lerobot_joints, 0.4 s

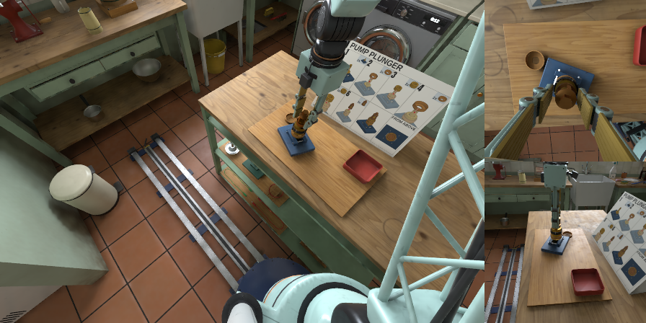R joints -21 32 121 0 26 -122, 624 225 977, 0 0 -100, -61 -79 0, 52. Torso joints 166. Camera 41 235 1578, 46 19 -87, 38 -93 0
{"j1.pos": -20.7, "j2.pos": 32.5, "j3.pos": 121.4, "j4.pos": 0.0, "j5.pos": 26.0, "j6.pos": -121.7, "grip.pos": 30, "t1.pos": 165.7}

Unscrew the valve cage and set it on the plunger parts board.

{"j1.pos": -20.7, "j2.pos": 32.5, "j3.pos": 121.4, "j4.pos": 0.1, "j5.pos": 25.9, "j6.pos": -83.5, "grip.pos": 30, "t1.pos": 165.7}
